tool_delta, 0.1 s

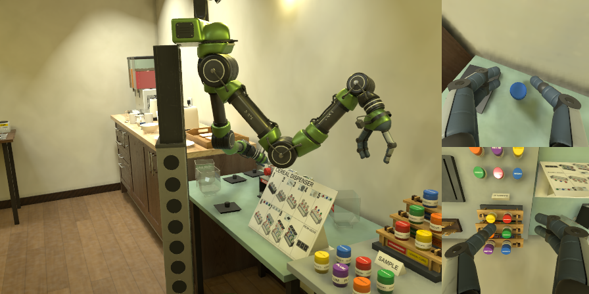R 488 333 1273, 0 100 1, -51 -1 86, 65, tips 0 -41 145, 12 40 146, -12 40 146. L 268 668 2422, 47 59 66, 72 18 -67, 50, tips 0 34 146, 12 -33 147, -12 -33 146. Base. Camera 1494, -1 22 98, 100 4 0

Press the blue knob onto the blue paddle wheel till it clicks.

R500500500500500500501t500500500i500500500m500500500 L490501507500500499501t500500500i500500500m500500500 B500500500
